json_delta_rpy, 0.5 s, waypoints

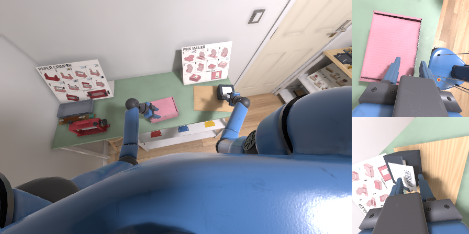R 531 -540 892, 68 -19 -71, -68 19 -71, 40. L 503 26 909, 8 -53 -84, -100 -6 -6, 50. Base. Camera 90 -14 1668, 42 -10 -90, -22 -97 0

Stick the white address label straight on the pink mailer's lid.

{"right": {"position": {"x": -0.2, "y": 0.3, "z": -0.1}, "rotation": {"roll": -0.1, "pitch": 0.2, "yaw": 0.8}, "grip": 0.00}, "left": {"position": {"x": 0.1, "y": -0.2, "z": -0.1}}, "base": {"forward": 0.1, "left": -0.1, "turn_left": 0.0}}
